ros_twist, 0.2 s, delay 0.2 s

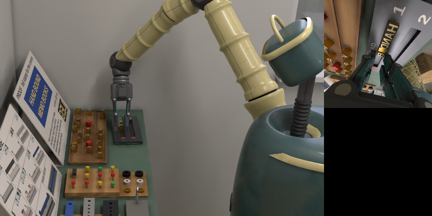R 642 -450 48, -15 45 -88, -94 -33 0, 21. Base. Camera 214 1326 997, 14 -89 -43, -98 -18 5

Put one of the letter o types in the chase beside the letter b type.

twist: {linear: {x: 0.000, y: 0.000, z: 0.000}, angular: {x: 0.00, y: 0.00, z: 0.00}}
gripper: {position: 0.031}
cmd_vel: {linear: {x: 0.000, y: 0.000}, angular: {z: 0.00}}
